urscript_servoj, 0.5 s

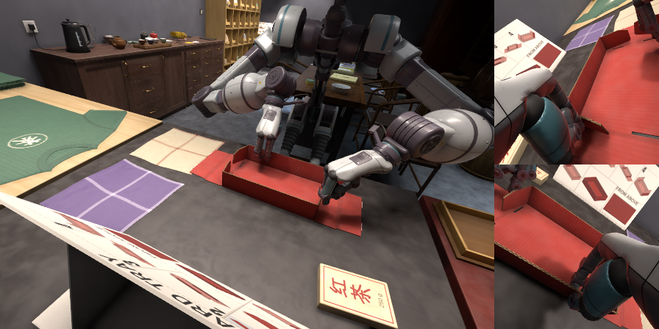R joints 69 35 -50 130 24 -103 61, 617 -73 861, -1 0 -100, 100 -3 -1, 0, tips 21 44 152, 30 62 153, 5 62 153. L joints 84 51 -57 104 76 -54 -8, 761 154 871, 8 -10 -99, -61 78 -13, 0, tips 30 -54 100, 26 -59 153, 8 -54 93. Torso joints 396. Base. Camera 1273 85 1271, -78 -27 -56, -38 92 10
servoj([1.2089, 0.6097, -0.8654, 2.2708, 0.4172, -1.8047, 1.0681]) # right
rq_move(255) # right
set_thumb([0.021, 0.044, 0.152]) # right
set_index([0.030, 0.062, 0.153]) # right
set_middle([0.005, 0.062, 0.153]) # right
servoj([1.4736, 0.8906, -0.9940, 1.8110, 1.3195, -0.9468, -0.1472]) # left
rq_move(255) # left
set_thumb([0.030, -0.054, 0.100]) # left
set_index([0.026, -0.059, 0.153]) # left
set_middle([0.008, -0.054, 0.093]) # left
set_torso([0.396])
set_base([0.000, 0.000, 0.0000])

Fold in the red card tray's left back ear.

servoj([1.2053, 0.6101, -0.8682, 2.2668, 0.4142, -1.8005, 1.0685]) # right
set_thumb([0.022, 0.062, 0.146]) # right
set_index([0.029, 0.053, 0.149]) # right
set_middle([0.006, 0.054, 0.149]) # right
servoj([1.4869, 0.8202, -1.0089, 1.8076, 1.2510, -0.9664, -0.0786]) # left
set_thumb([0.030, -0.055, 0.100]) # left
set_index([0.026, -0.059, 0.154]) # left
